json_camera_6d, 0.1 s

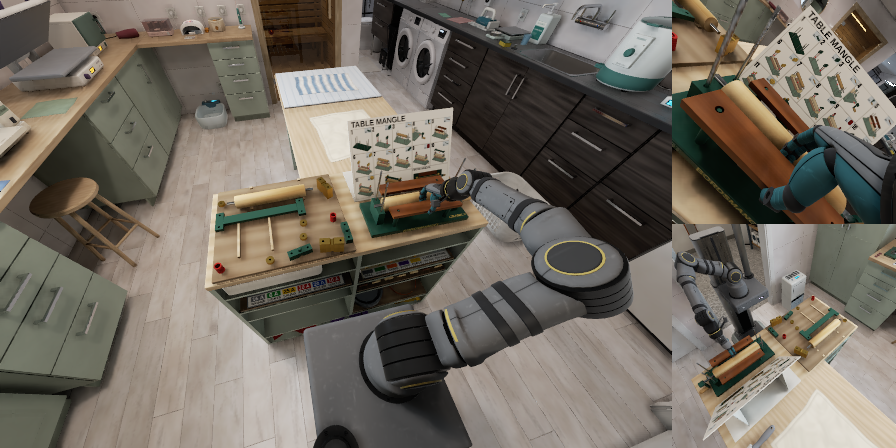R 308 -62 787, 0 62 78, -22 -76 61, 41, tips 13 13 104, 18 66 105, 4 66 105. Base. Head -13 52. Camera 685, 0 -62 -79
{"arm": {"position": [0.308, -0.062, 0.787], "rotation": [-0.975, 0.172, -0.143, -0.223, -0.763, 0.606], "gripper": 0.041, "thumb": [0.013, 0.013, 0.104], "index": [0.018, 0.066, 0.105], "middle": [0.004, 0.066, 0.105]}, "base": [0.000, 0.000, 0.000], "head": [-0.229, 0.906]}

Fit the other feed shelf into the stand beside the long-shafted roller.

{"arm": {"position": [0.308, -0.062, 0.787], "rotation": [-0.975, 0.171, -0.142, -0.223, -0.763, 0.606], "gripper": 0.027, "thumb": [0.013, 0.016, 0.104], "index": [0.018, 0.064, 0.105], "middle": [0.004, 0.065, 0.105]}, "base": [0.000, 0.000, 0.000], "head": [-0.230, 0.906]}
